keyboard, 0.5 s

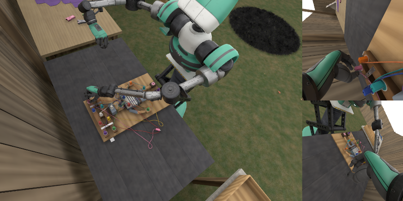R -234 704 748, -11 98 -17, 83 0 -56, 11, tips 22 31 124, 21 63 126, 5 50 120, -9 33 67, -20 34 60. L -298 871 441, -57 71 -40, 57 -1 -82, 14, tips 21 -31 124, 21 -64 125, 4 -56 124, -9 -33 67, -20 -34 60. Base. Camera 928, 11 88 46, 99 -12 0

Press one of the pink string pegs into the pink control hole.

L> d2 r11 w2 x5 middle 0 5 -3
